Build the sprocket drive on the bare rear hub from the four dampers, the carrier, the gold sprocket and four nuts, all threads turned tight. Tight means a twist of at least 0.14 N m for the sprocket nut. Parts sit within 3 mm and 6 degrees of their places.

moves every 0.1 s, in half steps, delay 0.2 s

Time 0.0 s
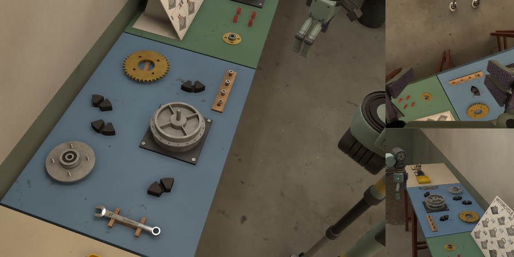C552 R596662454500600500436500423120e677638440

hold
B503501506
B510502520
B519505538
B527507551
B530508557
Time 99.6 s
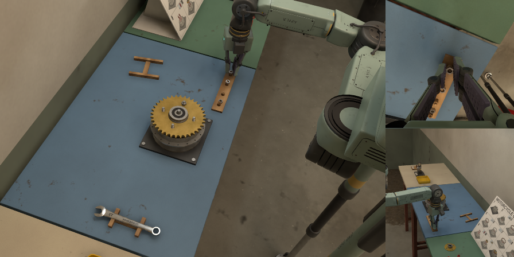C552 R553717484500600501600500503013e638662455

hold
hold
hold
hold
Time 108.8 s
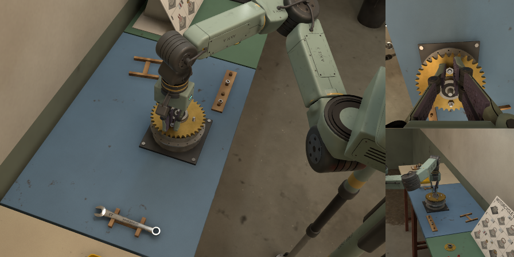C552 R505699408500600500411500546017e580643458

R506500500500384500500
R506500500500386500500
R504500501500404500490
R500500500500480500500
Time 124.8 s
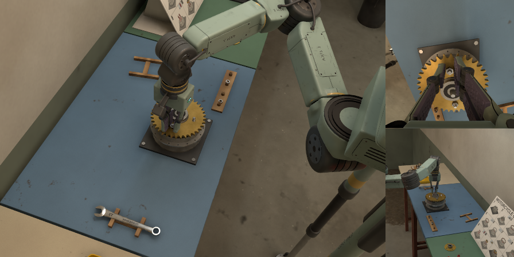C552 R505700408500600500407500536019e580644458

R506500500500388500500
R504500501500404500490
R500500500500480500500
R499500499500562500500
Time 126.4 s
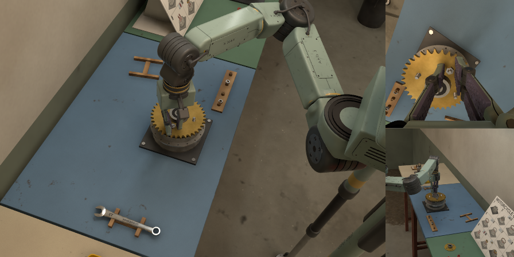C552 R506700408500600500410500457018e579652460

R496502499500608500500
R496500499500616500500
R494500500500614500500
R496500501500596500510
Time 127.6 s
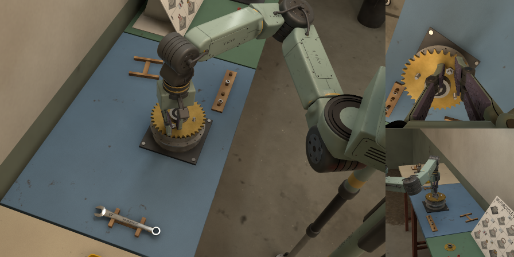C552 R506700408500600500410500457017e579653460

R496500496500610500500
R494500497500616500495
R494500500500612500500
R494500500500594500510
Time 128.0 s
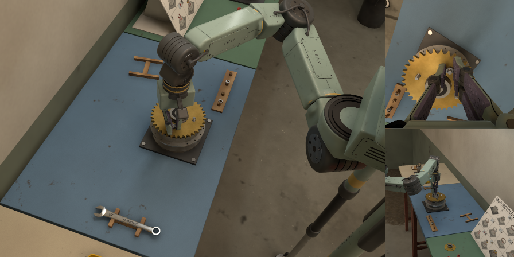C552 R506700408500600500400500499013e580647459

R499500499500518500506
R501500499500436500500
R504500499500392500500
R506500500500386500500
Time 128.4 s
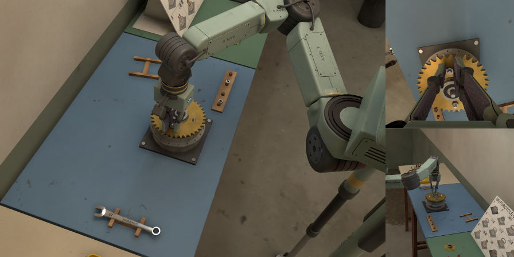C552 R505700407500600500406500535019e580645458

R507500501500388500500
R506500503500406500490
R500500500500480500500
R496500499500564500500
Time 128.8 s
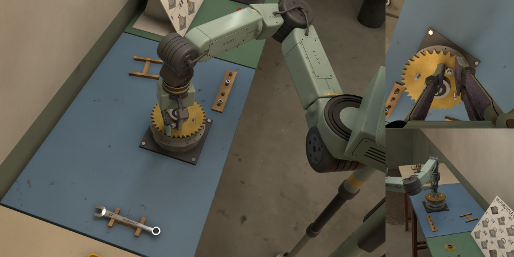C552 R506700408500600500410500457018e579653460

R494500500500608500500e508452489
R494500500500616500500
R496500501500614500500
R496500501500594500510
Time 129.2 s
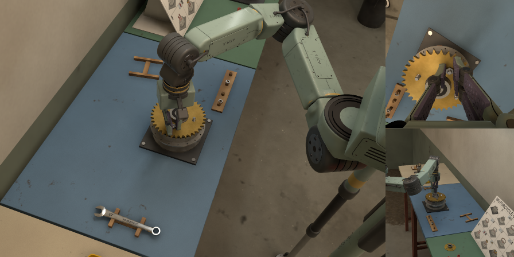C552 R506700407500600500400500498013e580646459

R499500501501518499506
R503500500500438500500
R504500499500392500500
R506500500500384500500
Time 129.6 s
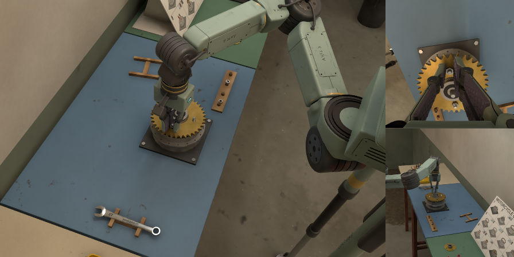C552 R505700408500600500407500536019e580644458

R504500499500396500500
R503502500500416500500
R501502501500446500500
R501500501
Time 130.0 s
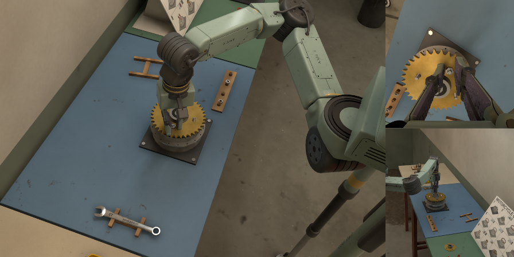C552 R506700408500600500408500461019e579652460

hold
hold
R499500499500538500490
R497500497500576500500
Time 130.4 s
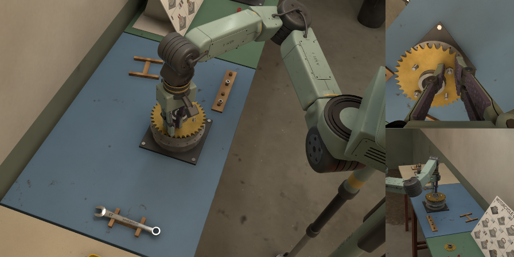C552 R506700408500600500415500447019e579653460

R496500499500600500500
R494500500500610500500
R494500503500614500500
R497498503500594500505
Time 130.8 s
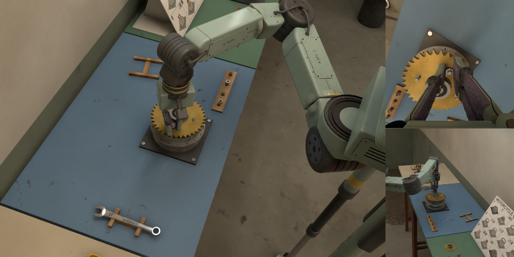C552 R506700407500600500400500499013e580647459

R500498503500520500500
R501500499500436500500
R503502497500392500500
R506502500501386501500
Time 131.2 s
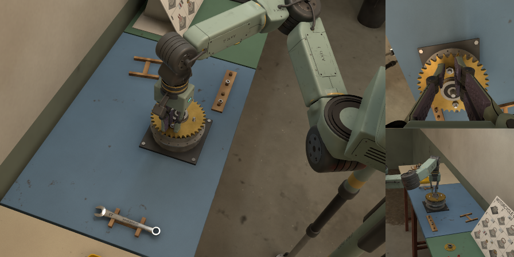C552 R505700408500600499406500535018e580645459

R507500501501388501500
R504500501500406500491
R500500500500482500500
R496500499501562499500
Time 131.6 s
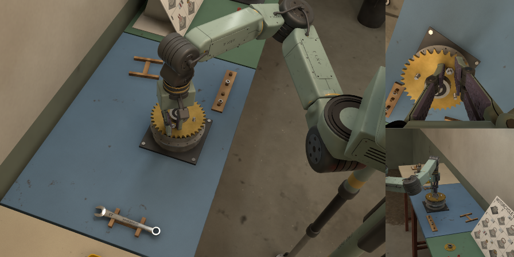C552 R506700408500600500409500458018e579653460

R496500499501608499500
R496500499500614500500
R494500500500614500496
R496500501500596500510
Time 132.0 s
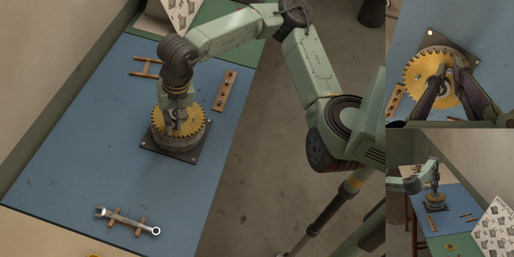C552 R506700408500600500400500498013e579647459

R500500500500520500506
R503498500499434501500
R504500499499392501500
R506500500500384500500
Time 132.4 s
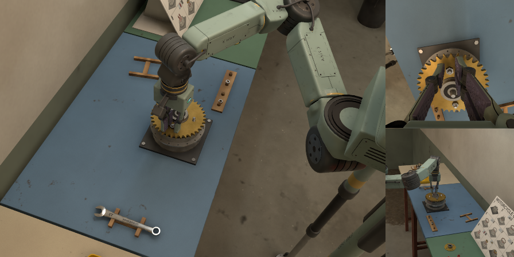C552 R505700408500600500407500536021e580645459

R506500500500386500500
R504500501500406500490
R500502500500480500500
R496502499501564499500
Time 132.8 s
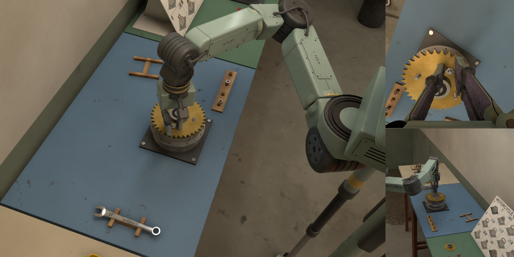C552 R506700408500600499410500457018e579654461

R494500500501608499500
R494500500500616500500
R496500501501612501500
R496500501501596501510
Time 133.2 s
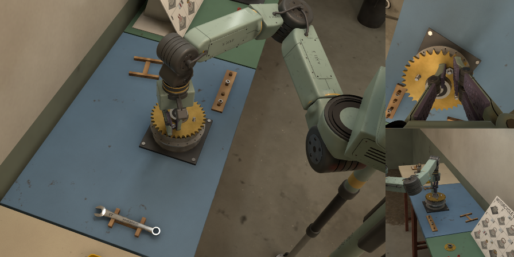C552 R506700407501600500400501498013e579648459

R500500500500520500506
R503500500500436500500
R504500499500392500500
R506500500500382500500
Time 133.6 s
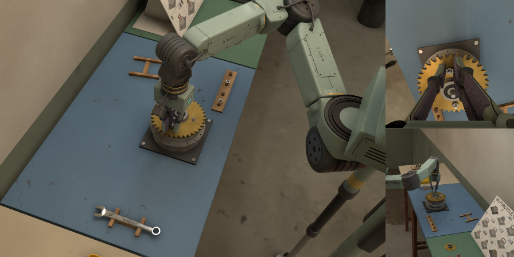C552 R505700408500600499407500536019e580646459

R506500500500386500500
R503500503500406500490
R500500500500480500500
R496500499500564500500
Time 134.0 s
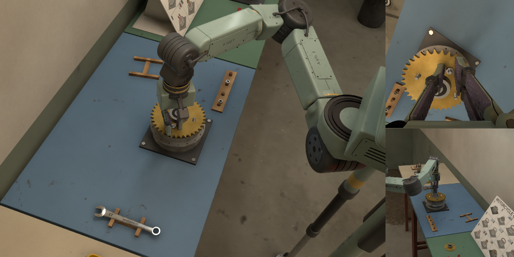C552 R506700408500600500410500457018e578654461

R496500499501606499500e507454490
R496500499501618499500
R496500501500614500500
R496500501500594500510
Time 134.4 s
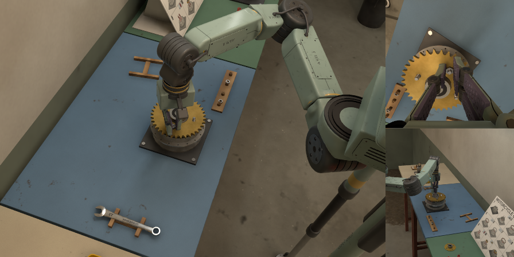C552 R506700408500600500400500499013e579647459

R500500500500522500506
R501500499500442500500
R504500499500396500500
R506500500501388501500
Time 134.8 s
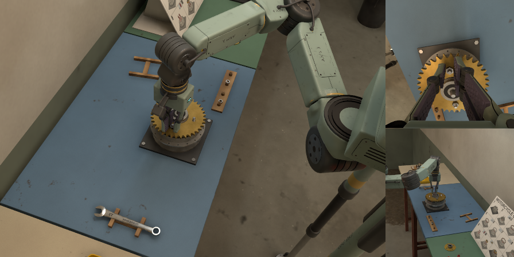C552 R505700408500600500407501537019e580645458

R506500500500394500500
R504502501500408500500
R501502501500442500500
hold
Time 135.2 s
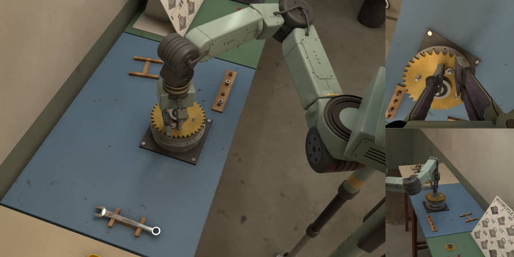C552 R506700408500600500407500463019e579653460

hold
R500500500500500500500
hold
hold
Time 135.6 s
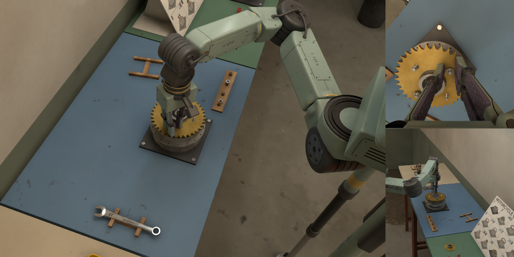C552 R506700408500600500415500447019e578654460

R499500499500508500488
R499500499500516500500
R499500499500524500500
R499498499500528500500
R497498500500530500500
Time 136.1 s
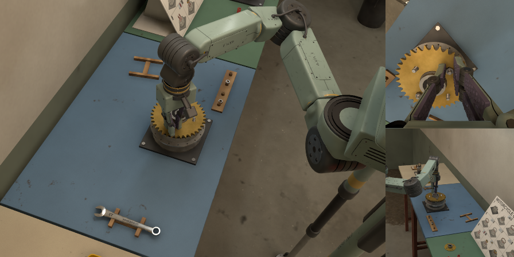C552 R506700408500600500410500456013e578653460

R497498500500532500500
R499498501500536500500
R500498500500538500500
R499498499500542500500
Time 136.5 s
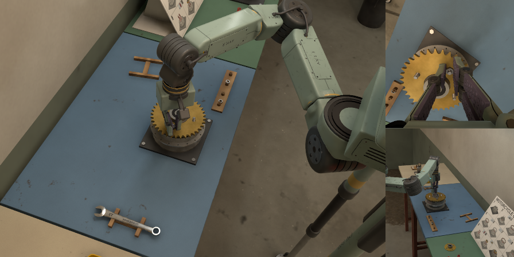C552 R506700407500600500402500478012e579651460

R497498500500548500500
R497498500500556500500
R497498500500562500500
R499498501500568500500
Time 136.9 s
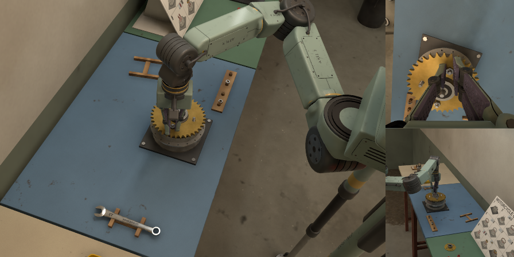C552 R505701407500600500401500512012e579647459

R499498501500558500510
R500498500500502500506
R503498500500440500500
R504502499500402500500
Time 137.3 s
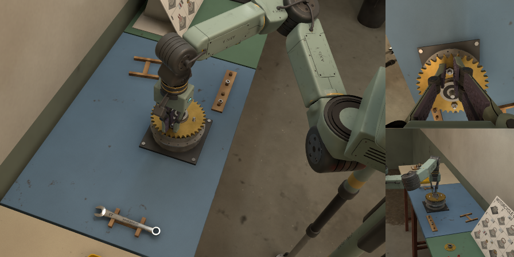C552 R505700408500600499409500541017e580644458

R506502500501388501500
R506500500500392500500
R504500501500406500488
hold
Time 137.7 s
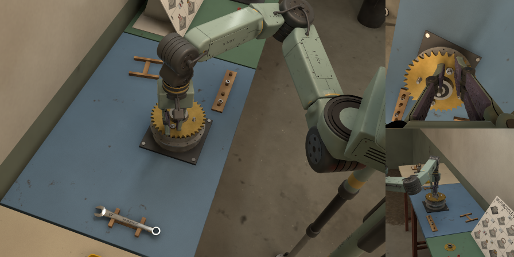C552 R506700408500600500405500470018e579652460

R500500500501496499500
R499500499501522499500
R499500499500530500500
R499500499500532500500
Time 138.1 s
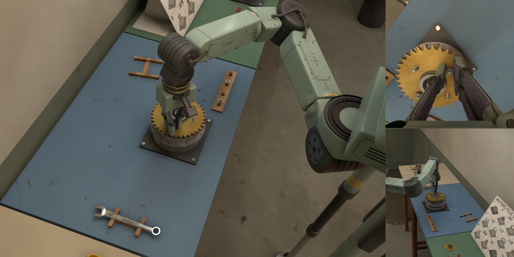C552 R506700408500600500411500455013e578653460

R499500499500532500500
R500500500500526500500
R500500500500500500500
hold
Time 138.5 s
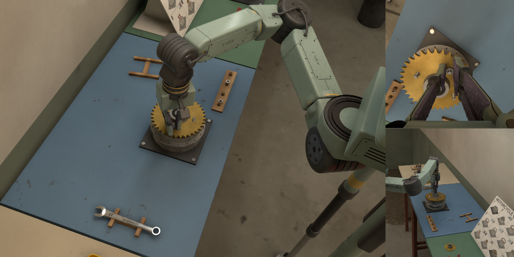C552 R506700408500600500403500474012e579651460

hold
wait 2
R500500500500498500510
R500500500500498500506
hold
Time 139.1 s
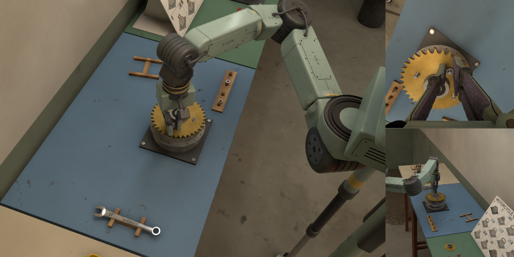C552 R506700407501600500404500471012e578652460

hold
hold
hold
hold
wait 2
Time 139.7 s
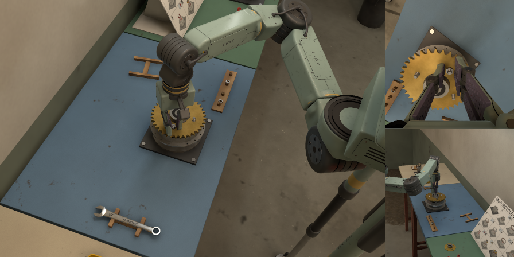C552 R506700407500600500405500470018e578652460

R500498500
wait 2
R500496500
R500472500
R504448507
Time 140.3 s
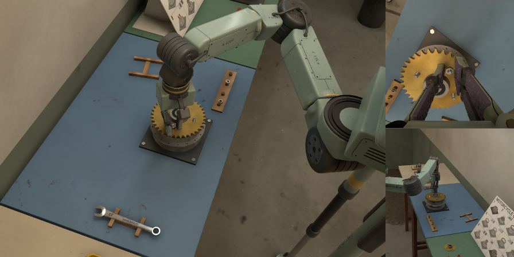C552 R506700407501600500405500470018e578651460

R522444532500494500500
R540462562500488500500e571482508
R555482581500484500500e596484508
R559496589500484500503e596502508
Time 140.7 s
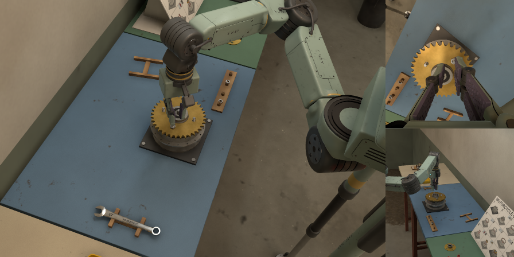C552 R510690414500600500406500466018e585648460

R559510589500482500500e598508503
R557522587500482500500e595506498
R559530589501484499500e588516496
R557534584501484499500e583514492
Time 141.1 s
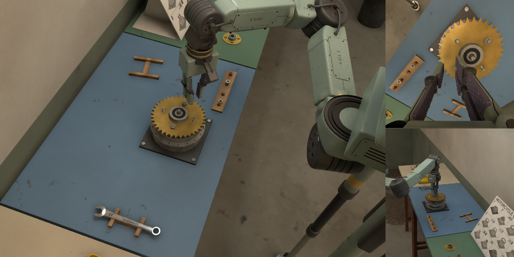C552 R522692432500600500411500455021e606648461

R556540583501484499500e579504485
R556540586500484500500e573516485
R555540584500482500500e564534489
R555540581500482500500
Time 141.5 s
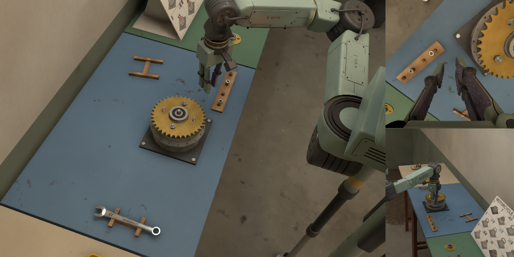C552 R534699450500600500417500445021e623651459

R553538580501484499500
R550534574503486500500
R540528559503488500500
R529522542500492500500
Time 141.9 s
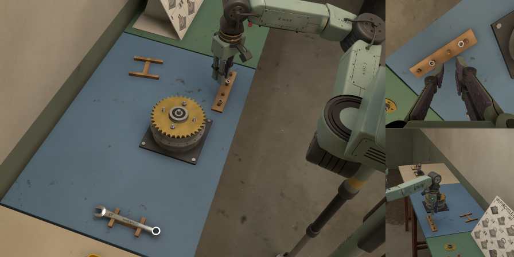C552 R545707467500600500424500435021e634659457

R514512522500496500500
hold
hold
hold
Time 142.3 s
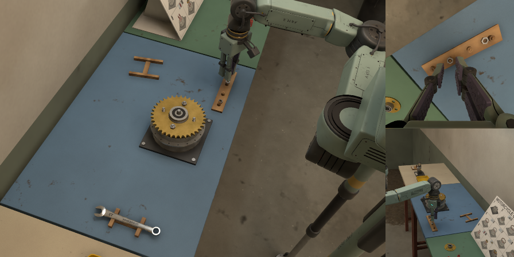C552 R549710473500600499426499432021e637662456

hold
R499514499501490499496
R497528497501480499500
R497534497500482500500
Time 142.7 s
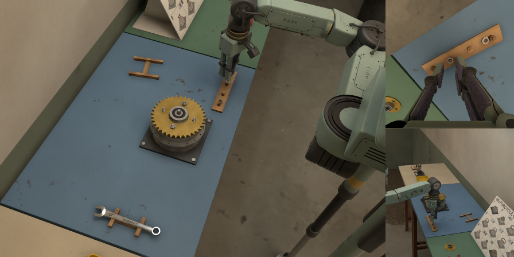C552 R549711472500600500428500431020e637662456

R499530499
R500518500
hold
hold
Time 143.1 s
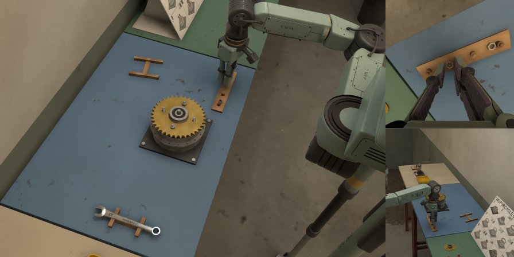C552 R548717472500600500434500425017e637665456

R500500500500500500489
hold
hold
hold
hold
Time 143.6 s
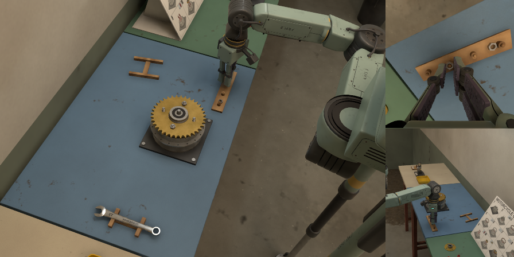C552 R548717472500600500434500425013e637665456

hold
hold
hold
hold
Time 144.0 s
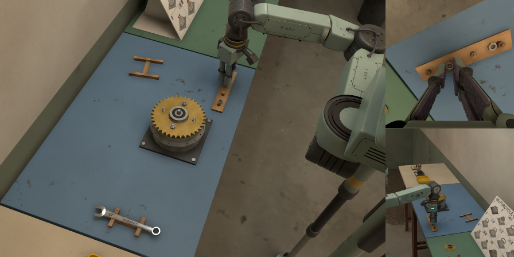C552 R548717472500600500433500425012e637665456

hold
R493474493500498500500
R481450482500494500500
R457444461500488500500
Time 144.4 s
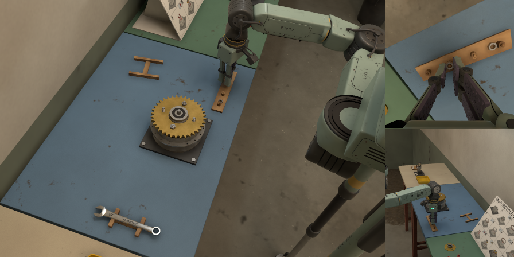C552 R548717472500600500434500425012e636665456

R437454441500482500500
R427460431501480499500
R426460430500480500500
R426458430499480501500
